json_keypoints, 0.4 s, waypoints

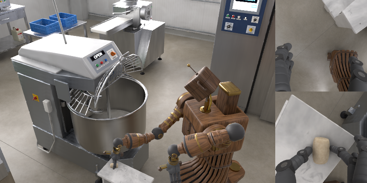R 740 -69 522, 19 -3 -98, -14 -99 0, 39, tips 0 -30 145, 23 80 144, 0 27 147, -23 80 144. L 435 370 799, 0 0 -100, 0 -100 0, 126, tips 0 76 145, 23 -74 147, 0 -74 147, -23 -74 147. Camera 867 1313 2087, -20 -82 -54, -97 24 -1
{"right": {"points": [716.6, -65.5, 639.8, 743.8, -39.7, 522.1, 735.8, -98.1, 522.2], "thumb": [0.0, -29.6, 144.8], "index": [23.0, 80.5, 143.8], "middle": [0.0, 27.0, 146.8], "ring": [-23.0, 80.3, 143.8]}, "left": {"points": [435.1, 370.3, 918.8, 435.1, 297.1, 798.9, 435.1, 443.2, 798.7], "thumb": [0.0, 75.8, 144.9], "index": [23.0, -74.1, 146.5], "middle": [0.0, -74.1, 146.5], "ring": [-23.0, -74.1, 146.5]}}

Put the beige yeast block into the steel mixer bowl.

{"right": {"points": [716.2, -65.5, 637.5, 743.4, -39.5, 519.7, 735.3, -98.4, 519.8], "thumb": [0.0, -30.3, 144.8], "index": [23.0, 99.0, 131.7], "middle": [0.0, 26.2, 146.7], "ring": [-23.0, 100.5, 131.5]}}
